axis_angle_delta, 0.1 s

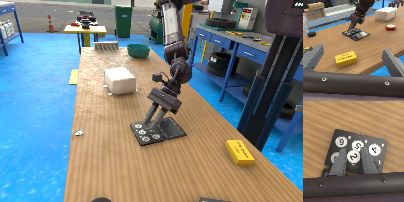R 491 -370 839, 58 -21 -79, -33 -94 0, 25. L 338 67 960, 28 -95 -13, -94 -25 -21, 110. Camera 964 -135 1228, -78 -39 -49, -48 87 7

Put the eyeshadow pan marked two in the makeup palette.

right position: -0.9 0.5 -0.8; rotation: -0.17 0.23 0.96 0.3; gripper: 2.3
left position: 0.1 0.0 0.0
